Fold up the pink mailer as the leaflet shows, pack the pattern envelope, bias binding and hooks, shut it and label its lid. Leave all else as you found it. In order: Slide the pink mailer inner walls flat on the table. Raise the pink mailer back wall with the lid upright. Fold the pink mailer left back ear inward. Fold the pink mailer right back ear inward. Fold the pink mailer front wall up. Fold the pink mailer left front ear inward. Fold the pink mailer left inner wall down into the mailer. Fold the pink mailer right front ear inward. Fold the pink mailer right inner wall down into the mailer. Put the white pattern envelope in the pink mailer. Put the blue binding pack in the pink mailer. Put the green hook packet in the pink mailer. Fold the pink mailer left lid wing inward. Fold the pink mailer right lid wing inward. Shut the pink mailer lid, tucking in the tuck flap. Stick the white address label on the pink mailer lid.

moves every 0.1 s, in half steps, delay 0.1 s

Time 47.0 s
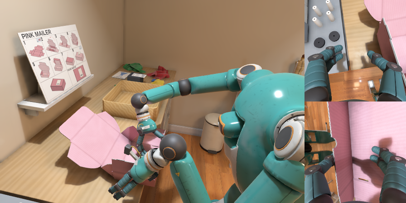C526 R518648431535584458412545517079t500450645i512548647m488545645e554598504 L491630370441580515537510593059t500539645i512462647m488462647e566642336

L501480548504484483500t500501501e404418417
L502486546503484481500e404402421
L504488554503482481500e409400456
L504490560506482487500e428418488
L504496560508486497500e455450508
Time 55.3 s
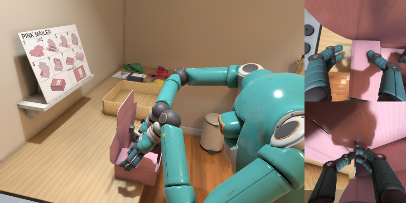C526 R501649449465589529436500423000t500492644i512507646m488505645e548583501 L493632400442581511518500598060t500539646i512462647m488462647e539621330

L497516506t500495500i500505500m500505500
L497528510500500502500t500495500i500505500m500505500
L495536509t500499500i500501500m500501500
R499514504 L491538505t500492498i500506499m500506499
L488538502t500485497i500512498m500512498
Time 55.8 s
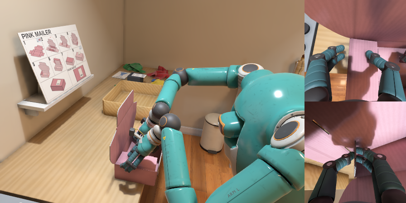C526 R501649449465589529436500423000t500492644i512507646m488505645e547583501 L493637402441580511518499598051t500534646i512466647m488466647e541623330

L490538497498500498500t500482495i500514497m500514497
L487538494494500497500t500502501i500497501m500498501e501500496
L485536496489500495500t500509502m500493501
L488536500481498497500t500512503i500491502m500492502
L494536503473498498500t500504501i500504500m500504500
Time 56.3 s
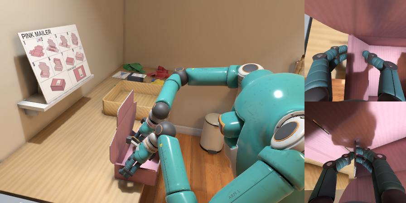C526 R501649449465589529436500423000t500492644i512507646m488505645e548583501 L491646402443582509518502598040t500529645i512471646m488472646e543625330

L498528502473498498500i500512500m500511500
L496518499479498497500t500499500m500512500
L495510497490500497500t500496499i500500499m500500499
L497504494t500493499i500498499m500498499
Ri500477487m500484492 L497504492498500500500t500489498i500502498m500501499
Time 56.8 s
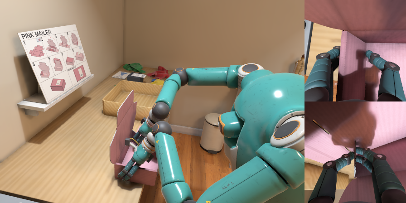C526 R501649449465589529436500423000t500492644i512507646m488505645e547583501 L490652402445583493517520597039t500534645i512477647m488479646e540624336

L497504492t500491499i500503499m500502500
hold
Li500502500m500502500
Lt500495499i500502500
hold
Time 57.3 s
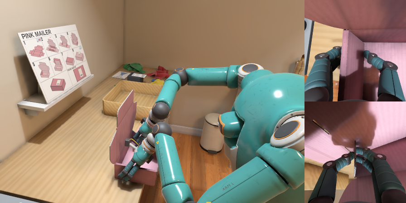C526 R501649449465589529436500423000t500492644i512507646m488505645e547583501 L490652401445583492517520596032t500528645i512479645m488478646e540624336

R498502500500500500500 L498502500m500501500
Lt500495499i500501500m500501500
Li500502500m500502500
Lt500496500i500504500m500503500
Lt500495499i500506499
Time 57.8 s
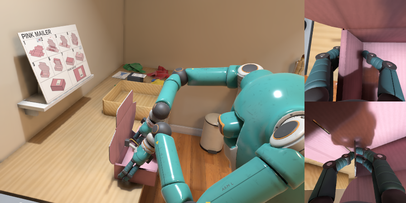C526 R501649449464589529436499423000t500492644i512507646m488506645e547583501 L490653401445583492517521596028t500525644i512479646m488480646e540624336

L500500500t500494499i500507498m500504499
L500500498t500492498i500508498m500505499
L501498496t500492498i500509498m500506499
Lt500491497i500509497m500506498
Lt500489497i500510497m500506498
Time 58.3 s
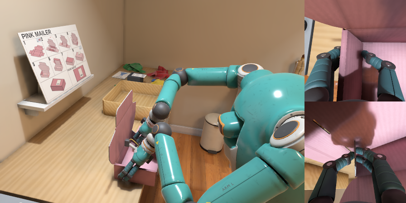C526 R501649449464589529436499423000t500492644i512507646m488506645e547583501 L490652401445583492517521596024t500523645i512481646m488483646e540624335

Lt500488497m500506498
Lt500487496i500510497m500506498
Lt500487496i500511497m500508498
Lt500486495i500513496m500509497
Lt500486495i500514496m500509497
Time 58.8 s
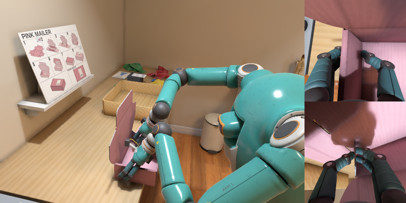C526 R501649449464589529436499423000t500492644i512507646m488506645e547583501 L490652401445583492517520596021t500521645i512482646m488484645e540624335

Lt500485494i500514495m500510496
L502500502
L504500501t500485494i500515494m500511496
Li500516494m500511496
Lt500485494i500516494m500511496
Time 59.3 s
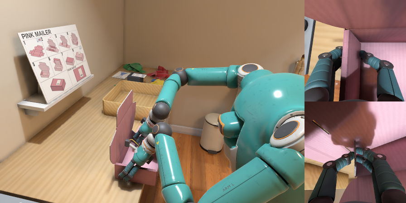C526 R501649449464589529436499423000t500492644i512507646m488506645e547583501 L490652400445583492517521596014t500517644i512485645m488487645e540624335

Lt500485494i500516494m500511496
Lt500485494i500516494m500512496
Lt500486494i500517494m500512496
Lt500486494i500517493m500513495
Lt500485493i500519492m500514494
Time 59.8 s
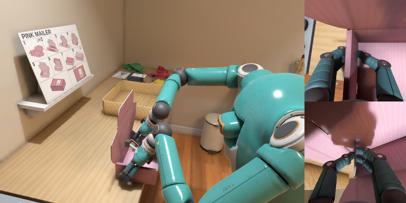C526 R501649449464589529436499423000t500492644i512507646m488505645e548583501 L490652400445583492517521596004t500511643i512489645m488491644e541624335

R500508498 L502500502510502499500t500484492i500519491m500514494
R500514498i500476487m500485493 L504500499522500499500t500483492i500520491m500515494
R500516500 L504500497530500498500t500482491m500515493
L502500498532500498500t500480490i500520491m500516493
L500500500534500497500e529514460
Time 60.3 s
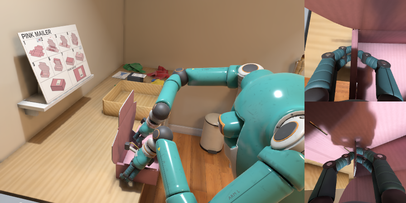C526 R501649449464589529436499423000t500492644i512507646m488505645e548583501 L491652399446584505517505598003t500512644i512491645m488492645e544626330

L500500500532500498500
L498500500524500499500
Lt500478488i500516492
L499498504
hold
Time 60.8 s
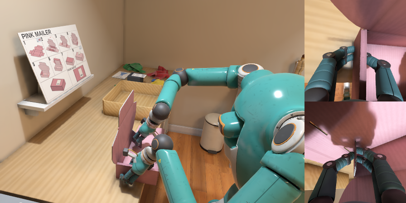C526 R501649449464589529436499424000t500492644i512507646m488505645e548584501 L491652399447582520516486598003t500513644i512493644m488492645e550629323

Lt500479488m500515493
L501496504499498510500t500484492i500511495m500511496
L503492504495496525500t500488495i500508497m500507498
L505488503493496535500t500490496i500505498m500505499
L505486503493496537500t500493497i500505498m500504499e535528507
R502516500i500479489m500482491 L504488501493494537500t500494497i500504498m500503499e540530511
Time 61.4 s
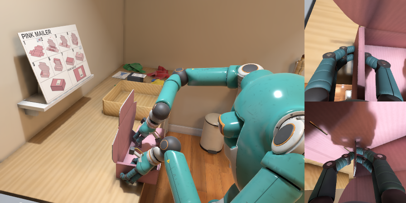C526 R501649449464589529436499424000t500492644i512507646m488505645e548584501 L491651399432572515516494599005t500514645i512492645m488491645e553631322

L504488499491494538500t500495497i500503498e540528511
L502496500494496531500t500495498m500503499e537524507
L500508502499498520500t500494498i500504498e537522503
L500520500500498514500t500495499e536520501
L502530500500498514500e538522501
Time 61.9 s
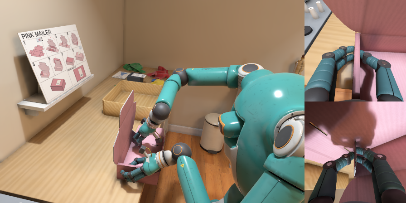C526 R501649449464589529436499423000t500492644i512507646m488505645e548583501 L491648399417554511513501599006t500514644i512491645m488491645e562637325

L502532500i500503499e534518497
hold
hold
L502532498500498514500i500504499
hold
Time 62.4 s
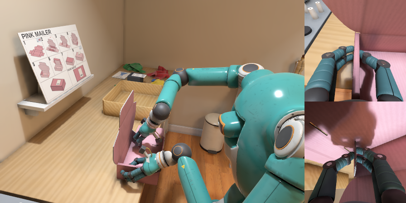C526 R501649449464589529436499423000t500492644i512507646m488505645e548583501 L492648399417555511514501599006t500513645i512490645m488490646e564639326

hold
R506508515499474494500
R512500531499450494500
R513494539499440494500
R508488539501444496500t500518490i500484492m500486493 Lt500497499i500503499m500503499
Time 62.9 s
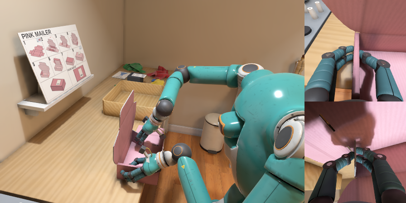C526 R503649451461589522450499413000t500492644i512507646m488505645e551582507 L492648399417555512514501599006t500513645i512490646m488490646e564639326

R502490528502464498500t500506497i500494498m500495498 Lt500499500i500501500m500501500
R498496512500486498500t500499500i500501500m500499500 Lt500501500i500499500m500499500
Rt500498500i500503500m500501499 Lt500502500i500498500m500498500
Rt500497500i500504500m500502500 Lt500504500i500497500m500497500
Ri500504500m500502500
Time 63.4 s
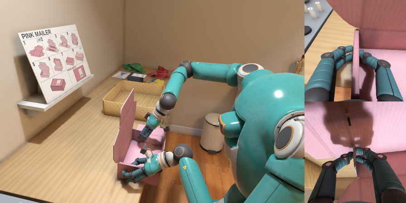C526 R505647455457590510476500403001t500490645i512508646m488508646e557577517 L493649399417554512515501599009t500514645i512488646m488488646e565639325

Rt500498500m500502500 Lt500501500
Lt500501500i500498500m500498500
R498498500t500497500i500505500m500504500 L490522497499494508500t500504500i500495500m500495500
R504476499t500487500i500513500m500513500 L488488498496494486500t500510500i500489500m500488500
R510450497t500479501i500520500m500522501 L486446500495496464500i500490500e436478545
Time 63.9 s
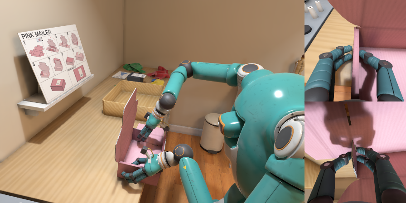C526 R504646456458590511475500403009t500486645i512513647m488511646e557577517 L493649399418556511514501599018t500519645i512483646m488483646e565639325

R516436496t500477501i500522500m500524501 L488410504495500452500e408458565
R520440495498504498500i500516500 L501408508493504447500i500496500e404446578
R519462503487518494500 L514432530490510455500e401426556
R516486510474534489500 L521458552487516465500e393396515
R516498514468544488500m500502500 L525480563484520472500e409396513
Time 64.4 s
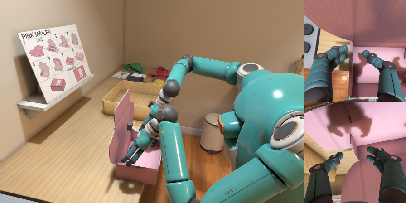C526 R508633455459591509470497405057t500462646i512536647m488536647e558570519 L493631402446584509517501599035t500526645i512474646m488474646e543628341

R518498514464548487500 L533496574485522478500e441424541
R520498515460552485500 L532530568488520484500e471460536
R520496515460554485500 L517570538493512491500e499500508
R520496515460554485500 L504598512497506496500e520530485
R520498513460554487500 L500606500e529542478
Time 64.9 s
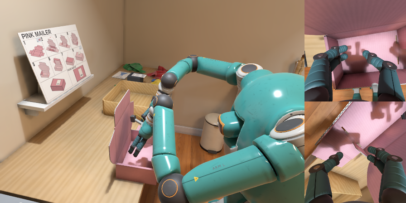C526 R514631459473596491427473437059t500461646i512537647m488538647e567571528 L500638418463593505534509594035t500527645i512474646m488474646e529611347

R520498515460554487500e551498535 L500588500e528536482
R521498517460552485500 L502558500e518522487
R523496519460552485500 L502536500
R527496518462552485500 L500530498
R531500520462552485500 L500530498t500501501
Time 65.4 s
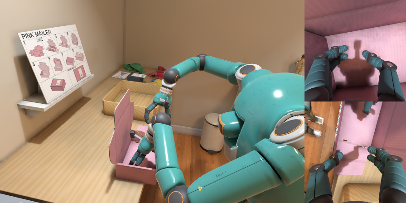C526 R520629463475592469405471492059t500461646i512537647m488538647e581571537 L500653418462592506535508593035t500526644i512474646m488473646e534618343

R536508523460554487500 Lt500500501i500501500
R544516526464546489500 L499530496t500497500i500504499m500504500
R554526527475534491500 Lt500496500i500505499m500505500
R545526520485520494500
R521514509494508497500
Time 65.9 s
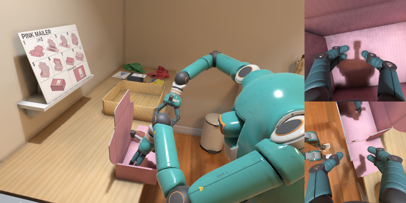C526 R532633469468583454408486537059t500461646i512537647m488538647e602567545 L500654419462592507535508593033t500524644i512477646m488471645e535619343

R502504502
hold
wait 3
R492500501
hold
hold
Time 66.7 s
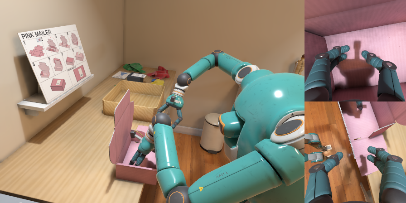C526 R533634470468583453409487539059t500461646i512537647m488538647e605566545 L500654419462592507535508593032t500524644i512479645m488471645e535619343

hold
R488522504
R480544505500500498500
R477554505
R475550506500504498500
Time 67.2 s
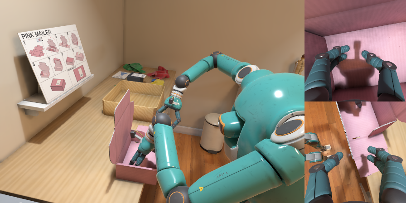C526 R531638470468583453409487539059t500461646i512537647m488538647e603569545 L500654419462592507535508593032t500524644i512479645m488471645e535619343

R461530511502520498500
R448506515502536498500e477512493
R444494506504550499500
R449494493506556497500
R457494478505560495500
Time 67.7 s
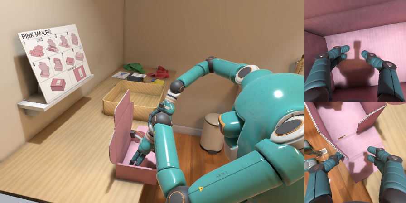C526 R521644472460584463420488559061t500460646i512537647m488538647e597576543 L500654419462592507535508593032t500524644i512479645m488471645e535619343

R465496467505560491500
R476498461506558485500t500502500
R488500457503556479500t500502499
R503502447501552480500e422534444
R518506439499546480500e429530441
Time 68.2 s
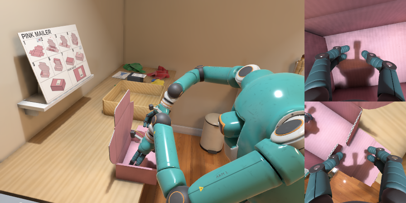C526 R514643465458590489459491591059t500462646i512538647m488538647e580588533 L500654419462592507535508593032t500524644i512479645m488471645e535619343

R534508441498540482500t500498500
R544508451496534486500
R530506472497520492500
R509498491t500498501
R495462507498488502500
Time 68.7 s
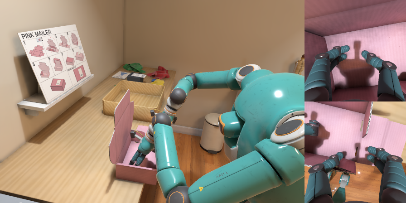C526 R522644452468595500490497599058t500462645i512538647m488538647e568595522 L500654419462592507535508593032t500524644i512479645m488471645e535619343

R490428518499470510500
R490438542499452518500t500499500
R493472564497438523500e599442585
R496494575496434527500t500501500e625440586
R498502573497436533500t500501500e631440569
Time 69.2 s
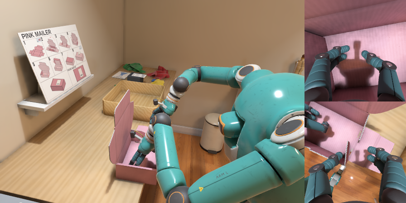C526 R521633458460591490465496594060t500460646i512538647m488538647e579585534 L500654419462592507535507593032t500524644i512479645m488471645e535619343

R509516567496442541500
R523528563496452545500
R531536550496472541500
R529534532495490535500
R527532520494500531500
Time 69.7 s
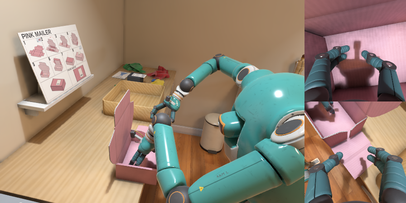C526 R525637477441571462429476566060t500461646i512538647m488538647e611571546 L500654419462592507535508593032t500524644i512479645m488471645e535619343

R529532518494502529500e571542500
R531536518494504529500e582566493
R530542516496514531500e602604478
R529546516500526532500e623636455
R529546516503532534500e629648423
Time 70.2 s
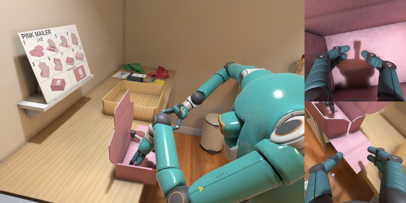C526 R532645482422550462441461570060t500461646i512538647m488538647e632585545 L500654419462592507535508593032t500524644i512479645m488471645e535619343

R524546511506536531500e621644396
R519544503508538529500e605636370
R514540500508538525500e585620357
R508526499504524516500e551572400
R502510498501510506500e517526459
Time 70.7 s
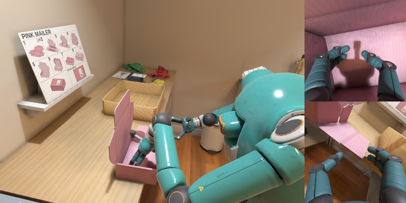C526 R538656486404527493479446581060t500461646i512538647m488538647e661621517 L500654419462592507535508593032t500524644i512479645m488471645e535619343

Re501504494
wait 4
R498502498
hold
hold
hold
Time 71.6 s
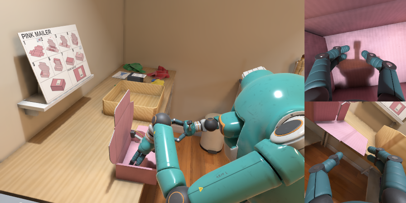C526 R539657485403524497484445582060t500461646i512538647m488538647e664624511 L500654419462592507535508593032t500524644i512479645m488471645e535619343

R480498505
R465496507
R457496508
R459492508
R465474509492502497500
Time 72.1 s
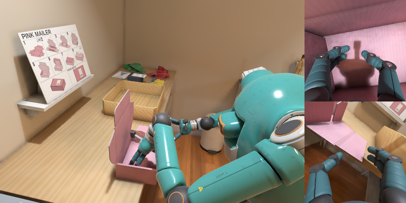C526 R532656487403524497484445582060t500461646i512538647m488538647e658625515 L500654419462592507535508593032t500524644i512479645m488471645e535619343

R469458510483506492500
R471454512479508481500e432444578
R471460510480508471500e413424589
R475464510481510464500
R481466509483512462500
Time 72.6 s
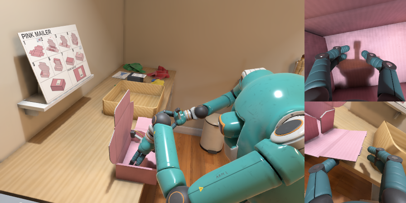C526 R525646489408539498482461590060t500460646i512538647m488538647e642615531 L500654419462592507535508593032t500524644i512479645m488471645e535619343

R479470507484514460500
R473472508486516460500
R471472506487518461500t500501499
R468468500487520463500
R464460487486520470500e402486495
